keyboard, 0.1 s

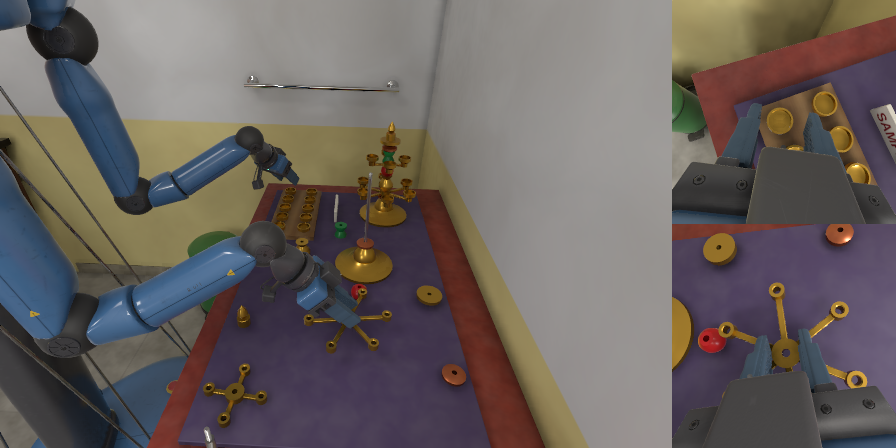R 37 518 503, 67 74 6, 9 0 -100, 32. L -144 508 1071, 36 75 56, 84 0 -54, 48. Base. Camera 596, 1 54 84, 100 -2 0

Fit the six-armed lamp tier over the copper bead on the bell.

R> a2 r20 w10 q1 x32
